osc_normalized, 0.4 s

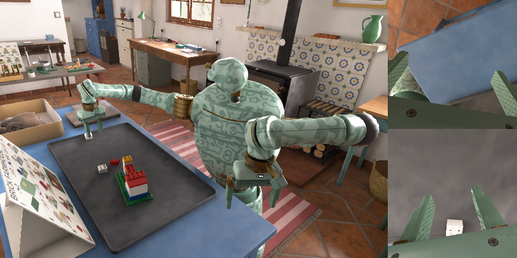R 373 -592 82, 1 0 -100, 98 -22 1, 50. L 568 196 182, 1 0 -100, 53 -85 1, 110. Base. Camera 1105 281 664, -80 -39 -46, -46 89 4

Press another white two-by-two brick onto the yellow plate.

[-0.217, -0.475, -0.149, 0.013, 0.000, -0.402, 0.10, 0.000, 0.000, 0.000, 0.000, 0.000, 0.000, -1.00, 0.000, 0.000, 0.000]
